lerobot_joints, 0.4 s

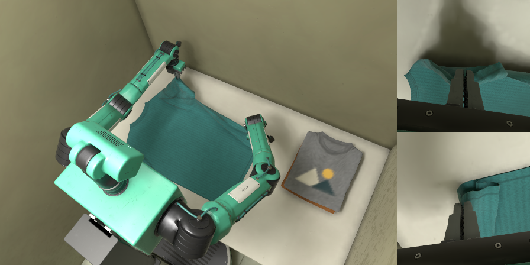R joints 54 9 -89 44 -121 54 -47, 685 -90 78, 16 1 -99, -99 -3 -16, 2. L joints 42 22 -19 51 29 -89 5, 708 411 203, 0 0 -100, 10 -99 0, 3. Torso joints 923. Base. Camera 6 -495 1792, 28 35 -89, 58 -80 -13
{"right_j1.pos": 53.7, "right_j2.pos": 8.8, "right_j3.pos": -88.8, "right_j4.pos": 44.3, "right_j5.pos": -121.0, "right_j6.pos": 54.4, "right_j7.pos": -46.8, "right_grip.pos": 2, "left_j1.pos": 41.9, "left_j2.pos": 22.4, "left_j3.pos": -18.8, "left_j4.pos": 50.8, "left_j5.pos": 29.1, "left_j6.pos": -88.5, "left_j7.pos": 5.4, "left_grip.pos": 3, "t1.pos": 923.2, "forward.pos": 0.0, "left.pos": 0.0, "turn_left.pos": 0.0}

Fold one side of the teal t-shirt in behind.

{"right_j1.pos": 54.2, "right_j2.pos": 6.6, "right_j3.pos": -88.5, "right_j4.pos": 38.9, "right_j5.pos": -120.1, "right_j6.pos": 51.5, "right_j7.pos": -52.5, "right_grip.pos": 0, "left_j1.pos": 44.9, "left_j2.pos": 21.0, "left_j3.pos": -19.4, "left_j4.pos": 44.4, "left_j5.pos": 28.5, "left_j6.pos": -85.6, "left_j7.pos": 3.8, "left_grip.pos": 0, "t1.pos": 923.2, "forward.pos": 0.0, "left.pos": 0.0, "turn_left.pos": 0.0}
